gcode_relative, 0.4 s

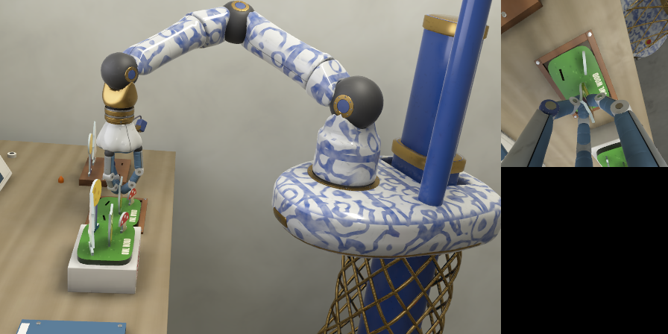R 522 -150 70, -2 2 -100, -27 96 2, 0, tips 0 -6 145, 8 6 146, -6 2 145. Camera 815 1052 622, -42 -83 -36, -91 41 11

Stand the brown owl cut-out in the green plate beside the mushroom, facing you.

G91 G1 X0.2 Y-0.2 Z-9.7 A0.0 B0.0 C0.0 S39.4
